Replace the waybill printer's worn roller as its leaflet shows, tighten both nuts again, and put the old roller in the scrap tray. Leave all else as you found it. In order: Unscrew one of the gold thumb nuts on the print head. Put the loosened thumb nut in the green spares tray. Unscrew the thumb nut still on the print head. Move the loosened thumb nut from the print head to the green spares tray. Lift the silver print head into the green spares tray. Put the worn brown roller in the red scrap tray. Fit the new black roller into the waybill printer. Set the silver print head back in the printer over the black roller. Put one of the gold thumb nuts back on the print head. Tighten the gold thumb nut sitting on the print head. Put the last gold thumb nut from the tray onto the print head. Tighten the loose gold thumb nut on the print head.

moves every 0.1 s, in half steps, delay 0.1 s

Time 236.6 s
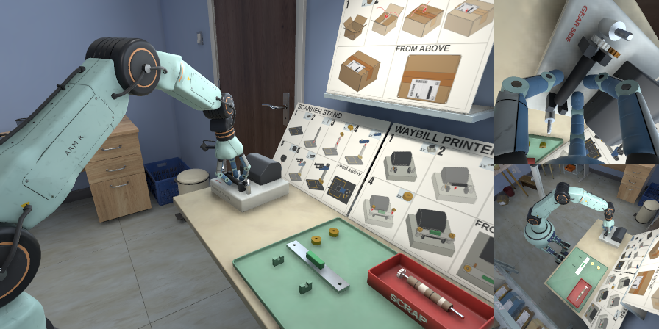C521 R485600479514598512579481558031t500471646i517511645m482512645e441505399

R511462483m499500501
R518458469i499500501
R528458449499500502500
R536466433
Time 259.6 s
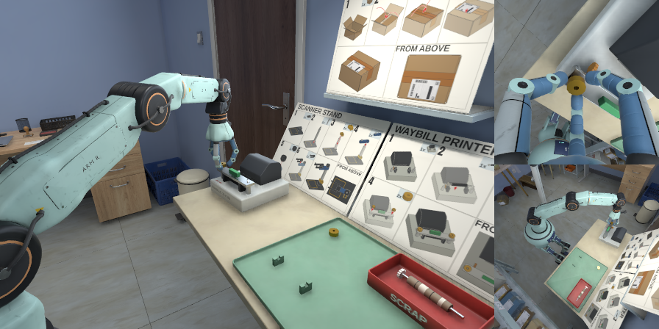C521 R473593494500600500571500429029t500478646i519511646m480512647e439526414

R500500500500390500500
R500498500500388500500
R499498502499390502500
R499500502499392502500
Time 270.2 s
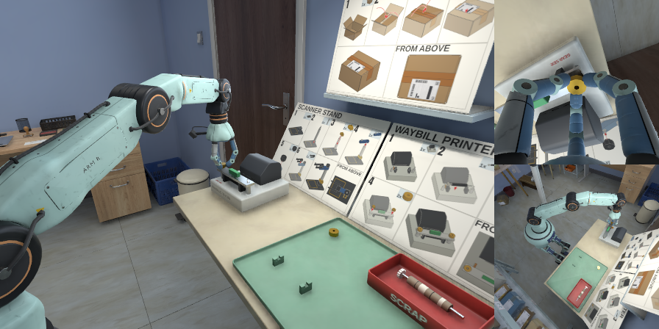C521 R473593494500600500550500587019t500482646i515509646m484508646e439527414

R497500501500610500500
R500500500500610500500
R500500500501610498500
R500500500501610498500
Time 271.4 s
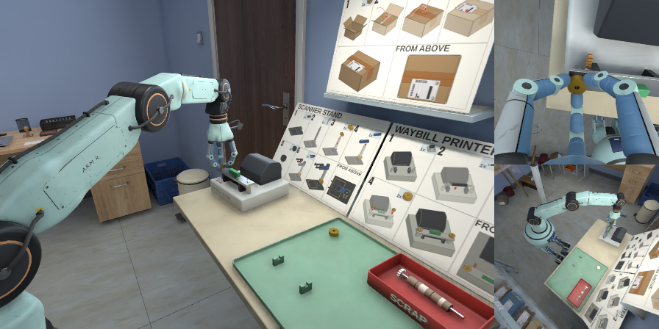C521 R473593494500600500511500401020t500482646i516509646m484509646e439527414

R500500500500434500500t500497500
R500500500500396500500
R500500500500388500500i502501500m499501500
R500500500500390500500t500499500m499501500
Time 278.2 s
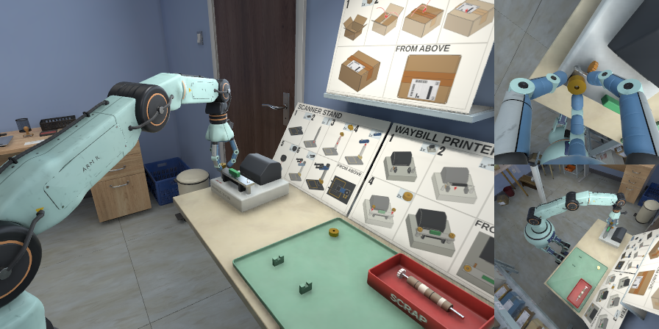C521 R473593494500600500563500422030t500477647i520513647m481512647e439526414

R500500500500390500500m499500500
R500500500500388500500
R500500500499388502500
R500500500499388502500
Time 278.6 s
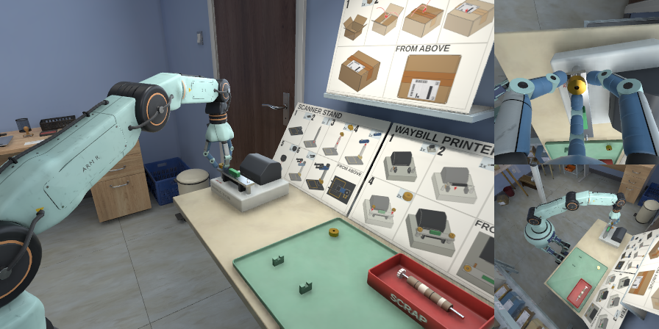C521 R473593494501600500600500493030t500477647i520512647m480512647e439526414

R500500500500390500500
R500500500500390500500
R500500500499390502500
R500500500499388502500
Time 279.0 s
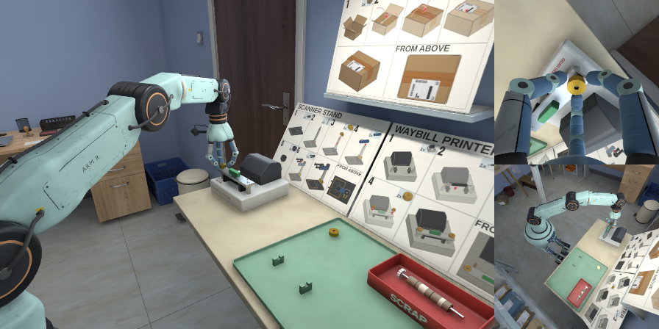C521 R473593494501600500564499577031t500477647i520512647m480512647e439526414

R500500500499388502500
R500500500500390500500
R500500500500392500500
R500500500500390500500
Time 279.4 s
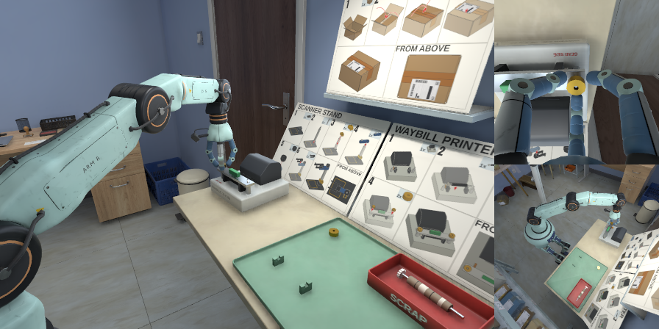C521 R473593494500600500485500599031t500477647i520512647m480512647e439527414

R500502500500388500500
R500500500500388500500
R500500500499390502500
R500500500497388501500
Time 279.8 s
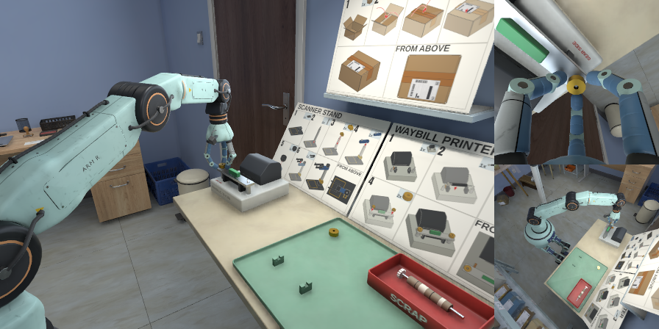C521 R473593494500600501417500556031t500477647i520512647m480512647e439526414

R500500500500390500500
R500498500500390500500
R501498498500390500500t500506500i495497500m504497500
R500500500500390500500
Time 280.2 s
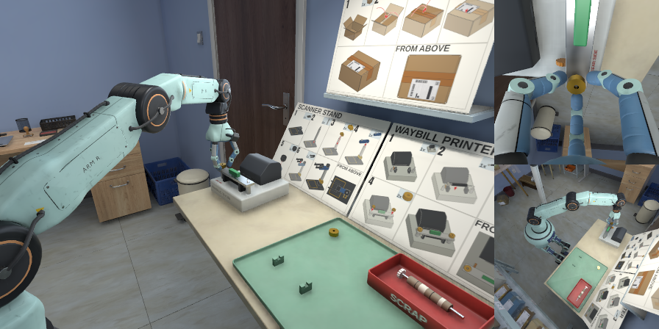C521 R473593494500600500403500475031t500477647i520512647m480512647e439527414

R500500500500398500500t500506500i495497500m505497500
R500502500500434500500t500501500i495496500m505497500
Ri499498499m503499500
Rt500506497i494495496m506497497
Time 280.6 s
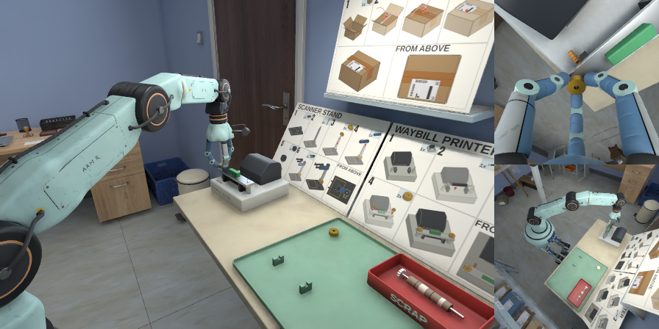C521 R473593494501600500441500419022t500481648i516510648m483509647e439526414

Rt500511495i489492493m510494494
Rt500514494i485490492m514492492
Rt500509496i490493495m509495495
R499500502500522500500t500513495i485490492m513492493
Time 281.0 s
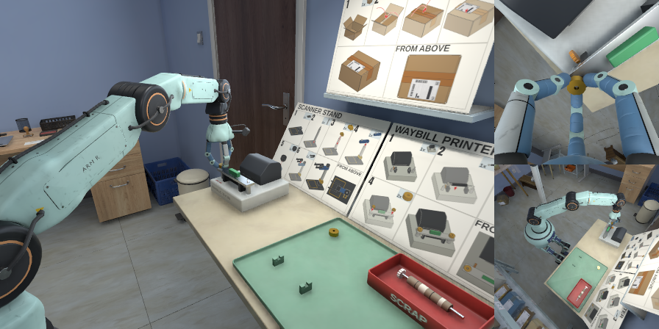C521 R473593494500600500442500419019t500482647i515510647m485509647e439526414

R499500502500564500500t500514493i483488490m516490490
R500500500500594500500t500515493
R500498500500604500500i481488489m516488490
R500498500500604500500t500517491i478487486m518486488
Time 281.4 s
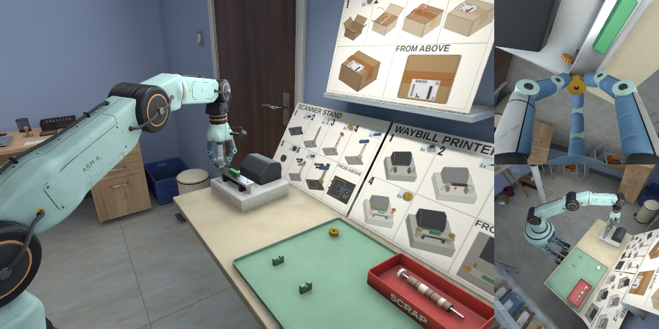C521 R473593494500600500410500457019t500483647i515509647m486510646e439527414

R500498500501604498500t500519490i476486485m520485487
R500498500501604498500t500520490i476486484m521484486
R500498500500602500500i476485484
R500498500500602500500t500520489
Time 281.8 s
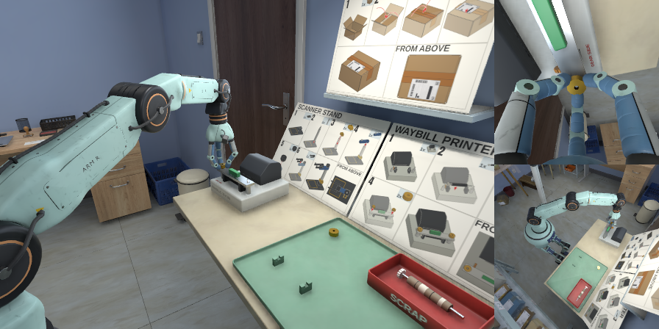C521 R473593494500600500406500533018t500483647i515509647m486510646e439527414

R500498500501606498500
R500498500501602498500
R500498500502604501500
R500498500502604501500
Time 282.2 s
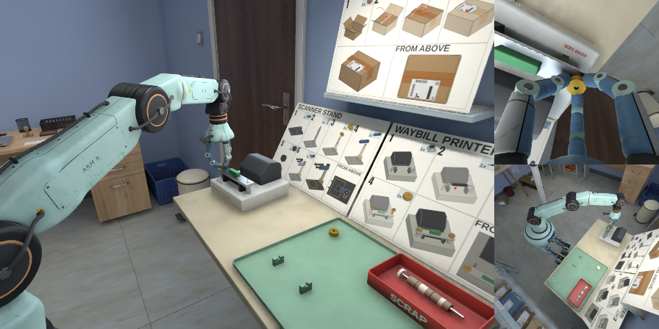C521 R473594494500600500456500590018t500483647i515509646m486509646e439527414

R500498500500602500500m520484485
R500498500500602500500
R500498500501602498500
R500498500501604498500
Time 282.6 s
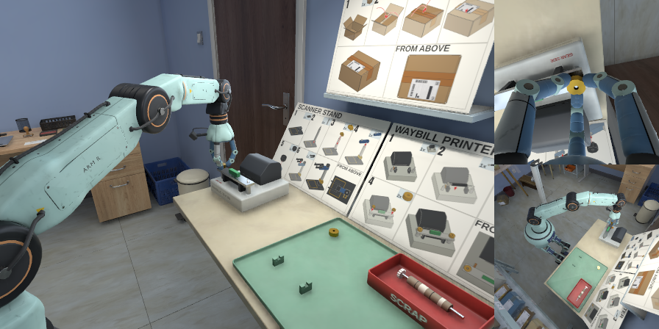C521 R473594494500600500523500597018t500483647i514509646m486509646e439527414

R498498499500604500500
R498498499500604500500
R500498500500602500500
R500498500501604498500t500518491i479488487m516484488
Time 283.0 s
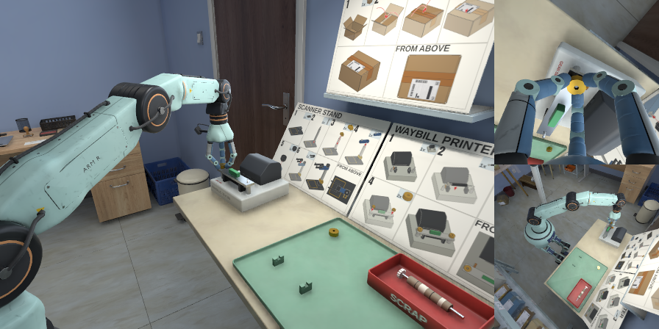C521 R473594494500600500590500544018t500483647i515508646m486510646e439527414

R500498500501602498500t500519490i476488485m517482486
R497498501500602500500t500520489i474489484m517480485
R499498502500604500500i474490484m516478485
R500500500500478500500i473492484m515476485
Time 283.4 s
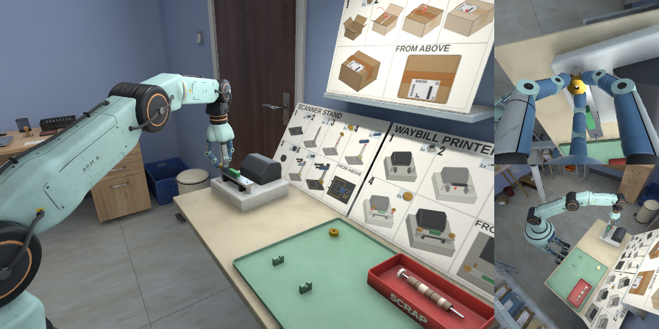C521 R473594494500600500595500470018t500483647i517506646m489513646e439527414

Rt501520489i472494484m513474485
hold
Ri476490486m518477485
hold
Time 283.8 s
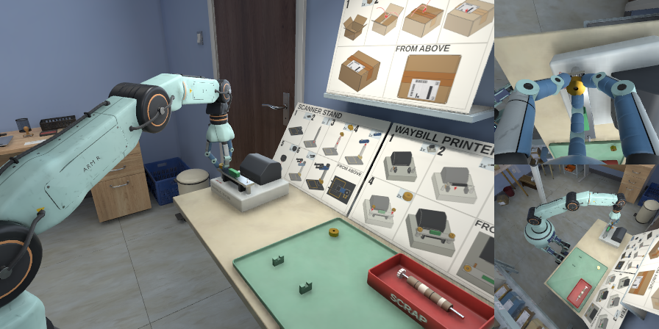C521 R473594494500600500599500489018t500482647i514508646m485511646e439527414

Rt501515493i483493491m514484490
R499498497t500504498i495498498m504495498
Rt500499500i501501500m499500500
R499496497t500497500i502502500m497501500
R499496497t500495500i504503500m495502500
R498492499t500493499i506504499m493502499
R501488498t500496500m496501500
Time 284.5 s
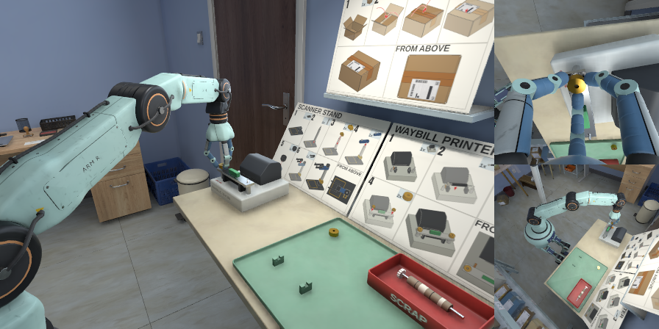C521 R473593494500600500599500489025t500479647i517510647m483512646e439527414

R505480496500498500500i503502500m498500500
R510474492500494500500
R519472481497490501500i500500501
R532476468496482502500
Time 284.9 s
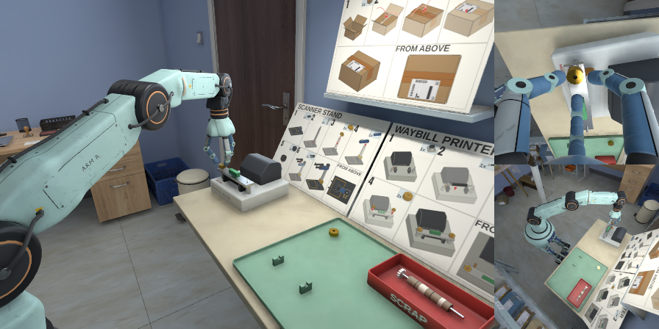C521 R474588493500600500600500492034t500475647i522513646m479513646e440525413

R547484454498474503500
R559490443498468503500
R563496436498466503500
R566500435498464503500
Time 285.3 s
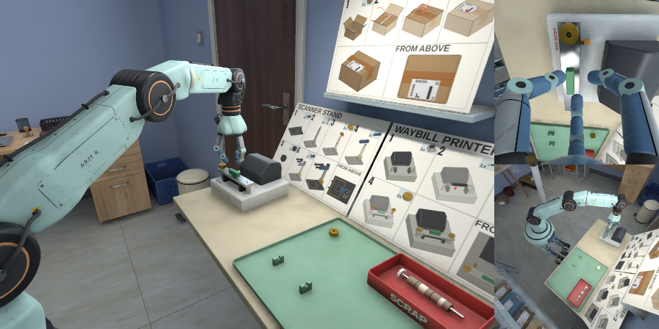C521 R484585484498600498600502509034t500475647i522513647m479513646e444520408

R568502432498464503500
R570504433499464502500
R571508431499464502500
R568512432501464503500
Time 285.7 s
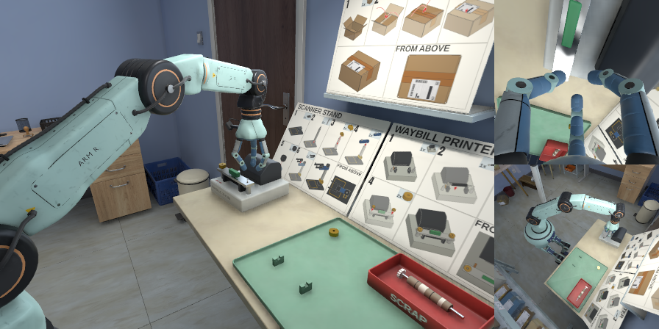C521 R499585469497600497593504535034t500475647i522513647m479513646e451514400

R570516433501464503500
R570516433502464501500
R568520432502464501500
R568522432502464501500
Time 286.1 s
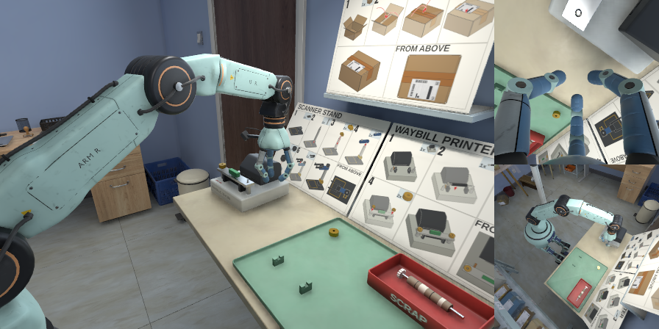C521 R516589452496600497578505562034t500475647i522513647m479513646e458513393

R570524433500466500500
R568526435501466498500
R567530434503464499500
R567532434503464499500
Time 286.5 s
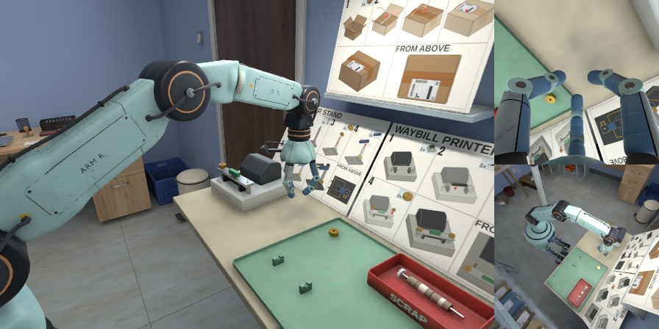C521 R531595438497600498559504581034t500475647i522513647m479513646e465515387

R567532434502466497500
R563532439502468497500
R554530447502470497500
R543526459502476497500
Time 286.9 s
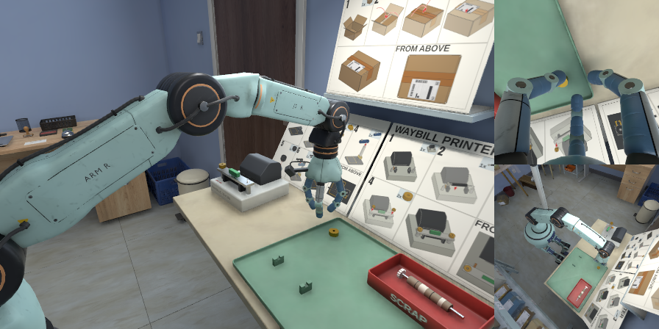C521 R544601425498600499539502592034t500475647i522513647m479513646e473520381

R531516470501484498500
R516510482501490498500
R508506491
hold
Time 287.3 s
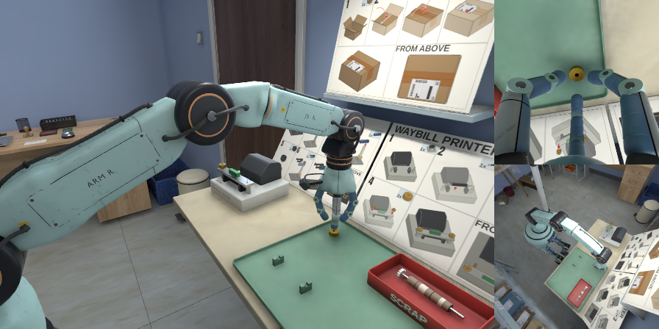C521 R551605418500600500525500597034t500475647i521513647m479513646e477523377

hold
hold
R499506502
R499512502
R499520502
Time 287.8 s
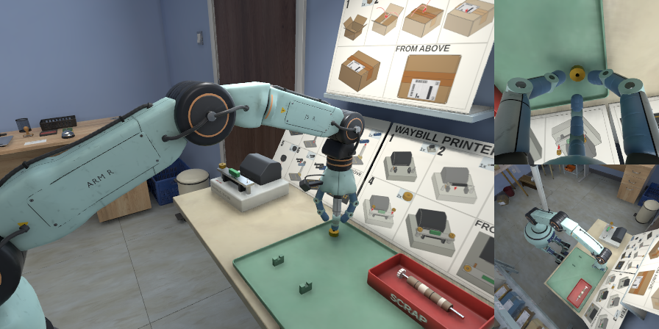C521 R551606418500600500525500597034t500475647i521513647m479513646e477523377

R499524502
R499528502
R502526501
R500520500
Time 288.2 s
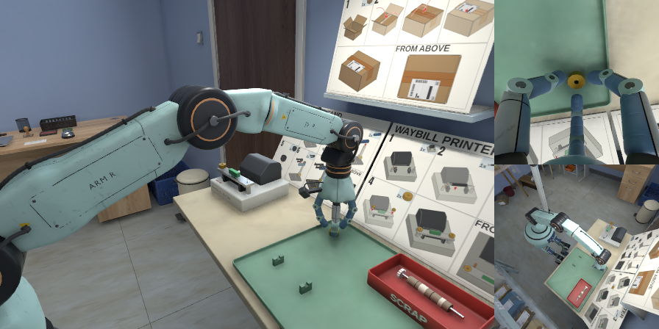C521 R551612419500600500526500597034t500475647i521513647m479513646e477525378

R500510500t500506500i495497500m503497501
R500504500
R500504500t500506500i495497500m504497500
Rt500506500i495497500m505497500
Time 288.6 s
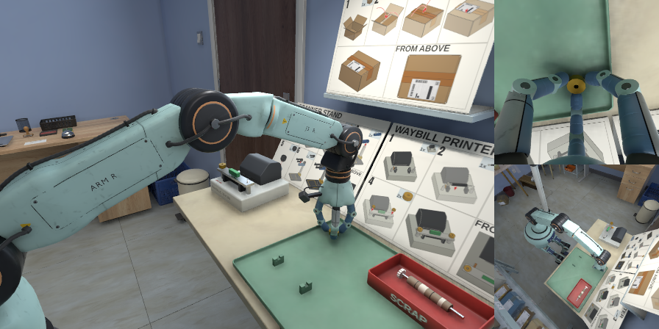C521 R551614419500600500526500597026t500480647i518511647m481511647e478526378

Rt500506500i495497500m506497500
Rt500502499i498498499m502499499
Rt500505497i493496496m507496496
Rt500509495i488493493m512493493
Rt500512494i485491492m515491492
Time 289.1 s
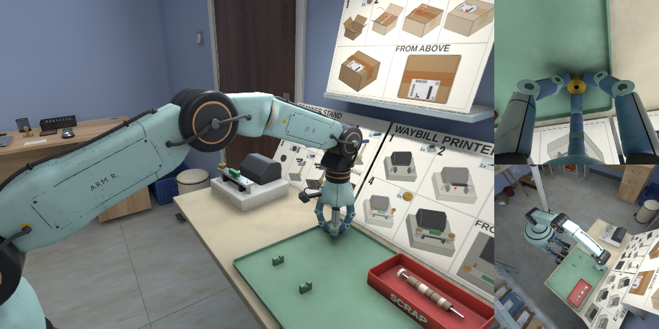C521 R551614419500600500526500597021t500482647i516510647m483510647e478526378

R500498500i486491492
R500494500m513492493
R500488500
R495480504500494500500
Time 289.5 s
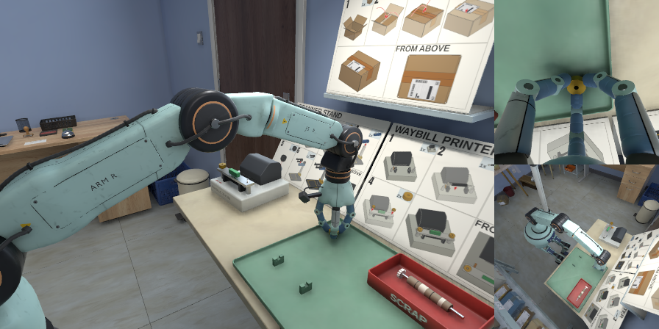C521 R551614419500600500526500597019t500483647i514509647m484510647e478526378

R489470510499486502500
R476462518499470502500
R465456528499454502500
R452454538499438502500
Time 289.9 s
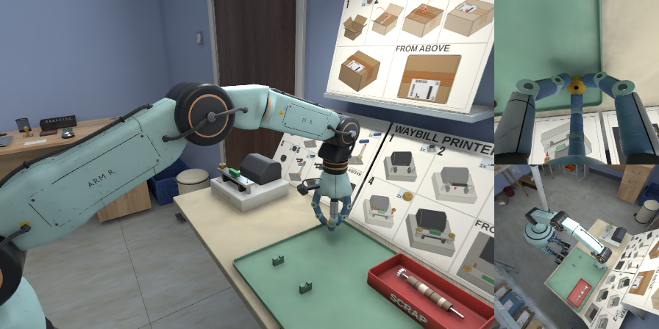C521 R548608421500600500514500599019t500483647i514509647m484510646e476523379

R441454547499424502500
R436456551499416502500
R436458551499414502500
R433462552501412503500
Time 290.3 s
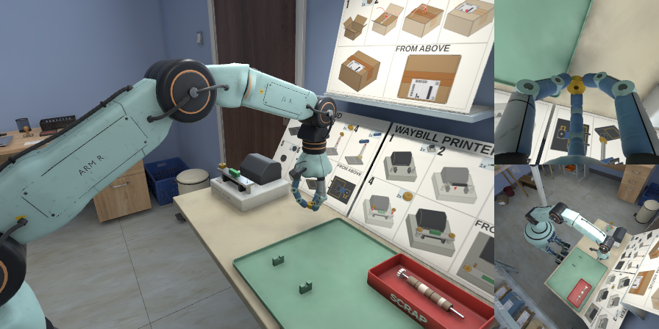C521 R536598431500600499460501592019t500483647i514509647m484510646e468513382

R432466554501410503500
R432468554501408503500
R430470557501406503500
R431474555501408503500i488491493m513491493
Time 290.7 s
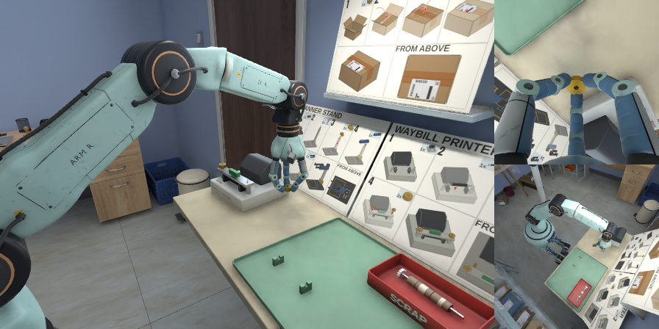C521 R521590442500600499411500545019t500483647i514509647m484510646e459506386

R431476555502408501500
R432480554502408501500
R434484550502412501500
R443488544502424501500
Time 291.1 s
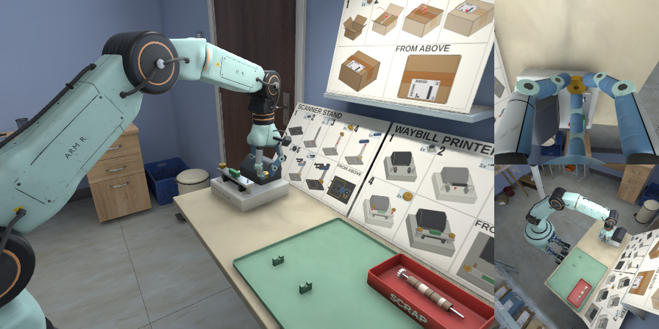C521 R506585454500600499403500478019t500483647i515509647m484509646e452503390

R456492536500438500500
R470496524500458500500
R480498516502474501500
hold
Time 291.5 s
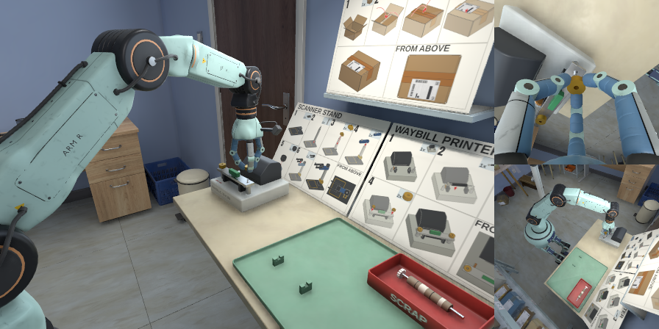C521 R496583462501600499424500435019t500483647i515509647m484509646e447502392

hold
R500500500499500502500
R500500500
R500500500500500500500
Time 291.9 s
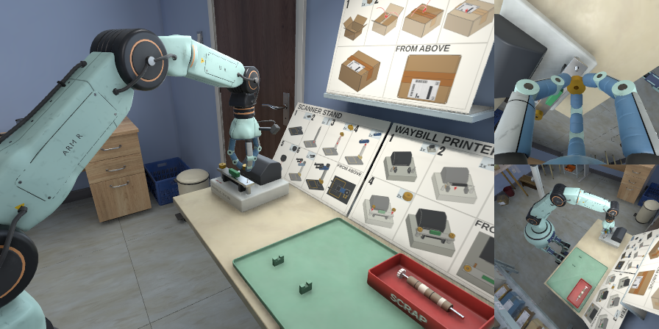C521 R495582463500600500427500432019t500483647i515509647m484509646e447502393

hold
R500500500
R500506500
R503510499i488490493m512490493
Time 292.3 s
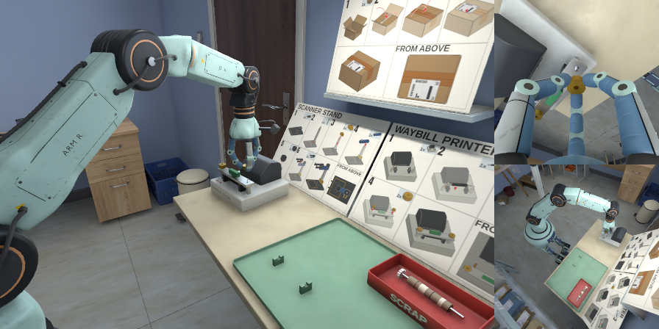C521 R495582463500600500427500432019t500483647i515509647m484509646e447502393

R503512499
R501510498
R501510498
R500510500
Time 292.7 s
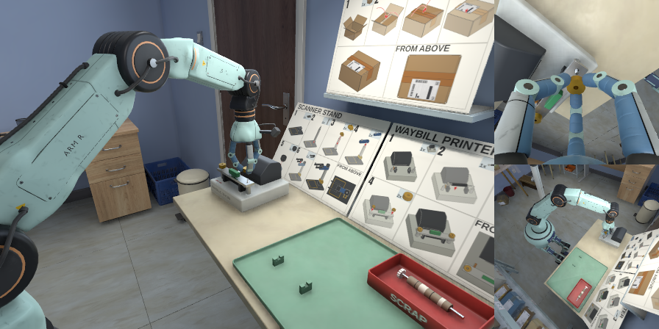C521 R495585463500600500427500432019t500483647i515509647m483509646e447502393

R500512500
R500510500
R500510500
R500510500
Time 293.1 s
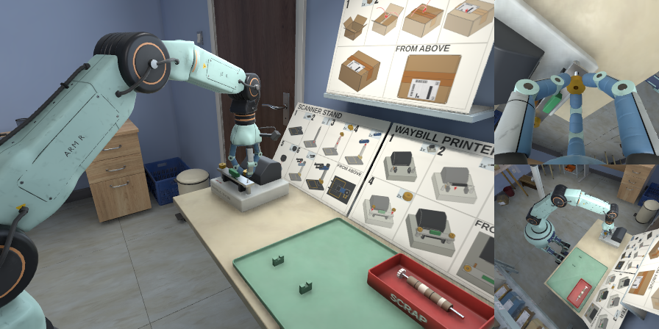C521 R495587463500600500427500432019t500482647i515509647m483509646e447503393

R500512500
R500512500
R500512500
R500512500
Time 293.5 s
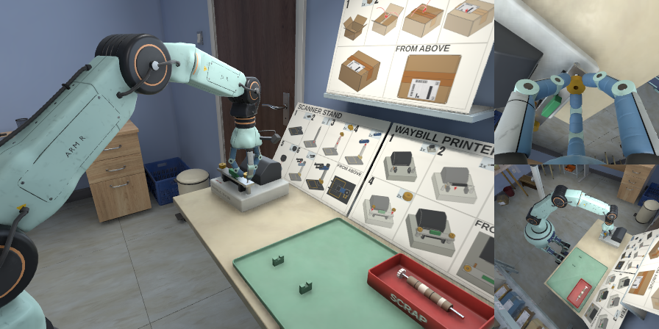C521 R495590463500600500427500432019t500482647i515509647m483509646e448504394

R500512500
R500512500
R500510500
hold
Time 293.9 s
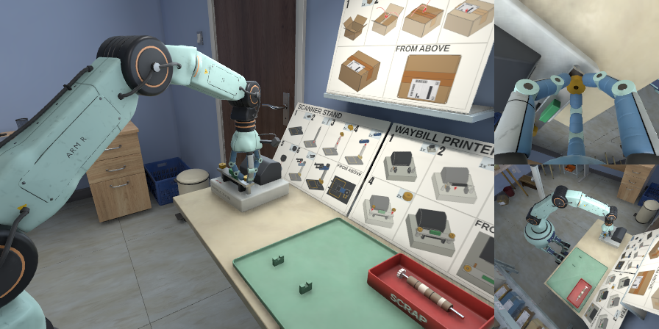C521 R495592462500600500427500432019t500483647i515509647m484509646e448504394

R500500500
hold
hold
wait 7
R499502502500546500500
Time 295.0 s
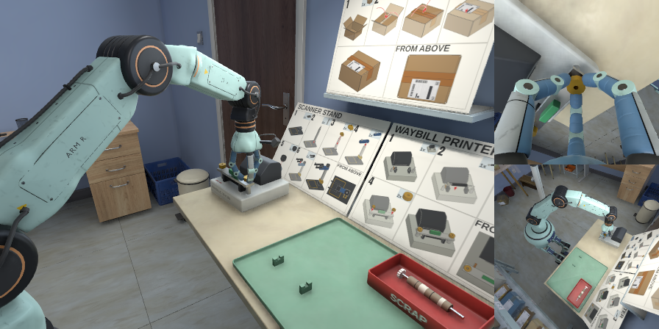C521 R495592462500600500427500432019t500482647i515509647m484509646e448504394

R499502502501592498500
R499502502501608498500
R499502502500612500500
R499502502500612500500
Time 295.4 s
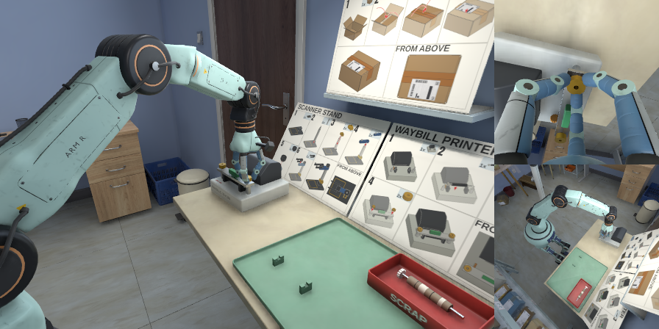C521 R495592462501600500402501479019t500482647i515508647m484509646e448504394

R499502502500612500500
R499502502500612500500
R499502502500610500500
R499502502500612500500
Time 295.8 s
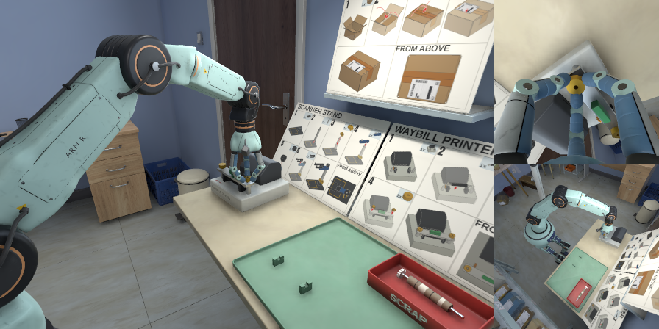C521 R495592463500600500419500559019t500482647i515508647m484509646e448504394

R501502503500612500500
R501502503500610500500m510490494
R501502503501610498500
R501502503501612498500
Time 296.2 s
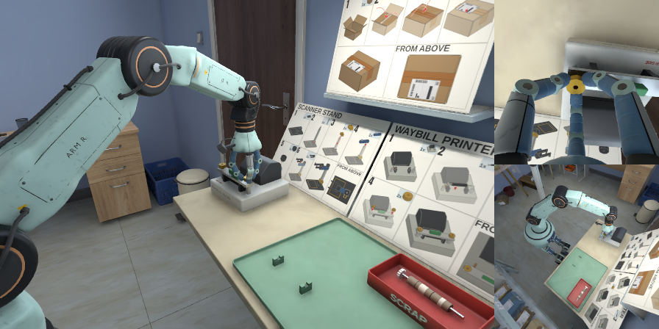C521 R495592463500600500489500599019t500482647i515508646m484508646e448504394

R502502501500610500500
R502502501500610500500
R502502501501610498500
R500502500501612498500
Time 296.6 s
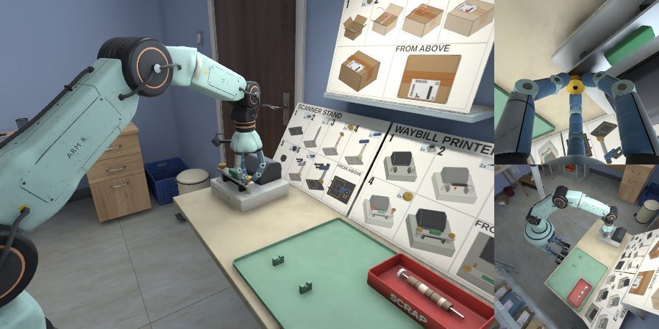C521 R495592463500600500567500575019t500482647i515508646m483508646e448505395

R500502500501612498500
R502502501500610500500
R502502501500610500500
R500502500501612498500
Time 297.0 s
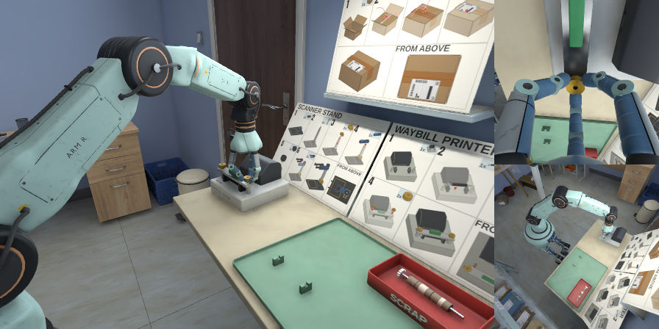C521 R495592463500600500600500501019t500482647i514508646m483508646e448505395

R500502500501610498500
R500502500501610498500
R500502500498612499500
R499502502498608499500
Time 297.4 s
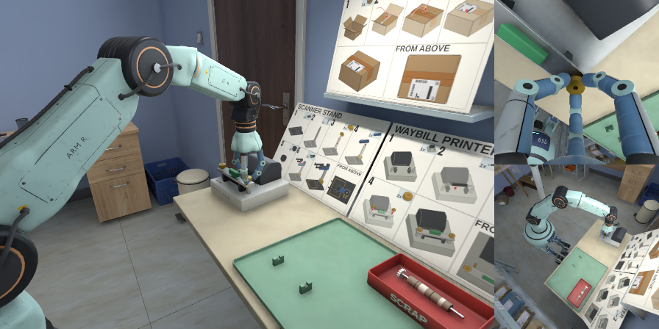C521 R496592463500600500574500433019t500482647i514508646m483508646e448504394

R499502502501610498500t500509496i492493495m509493495
R500502500501610498500t500503499i497497499m503497499
R500502500501598498500t500498500i501500500m499500500
R499502502500518500500t500496500i502501500m497501500
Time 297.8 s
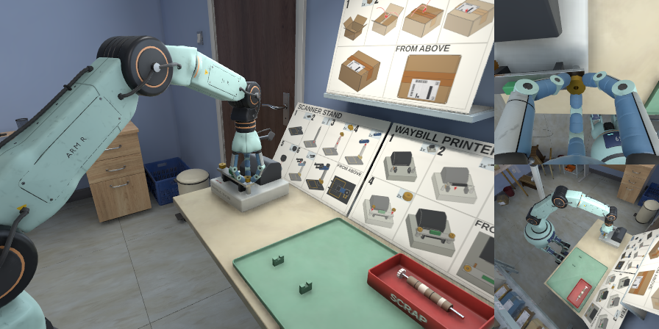C521 R495592463500600500490500400020t500482646i515509647m483509647e448504394

R499502502499434502500t500495500i503502500m496501500
R500502500499396502500
R500500500500390500500
R500498500500390500500i502501500m500501500
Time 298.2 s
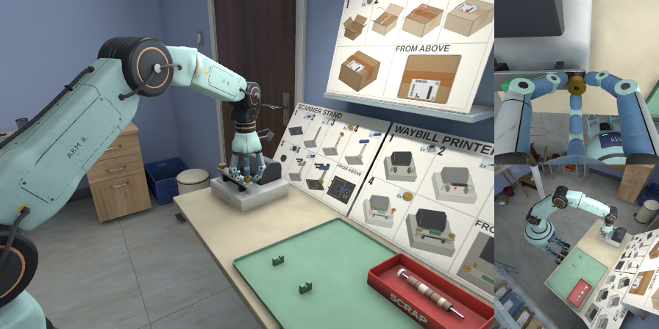C521 R495593463500600500516500401028t500477647i518511647m480510647e448505394

R499498502500390500500
R499500502500388500500
R500500500499390502500
R500500500499392502500
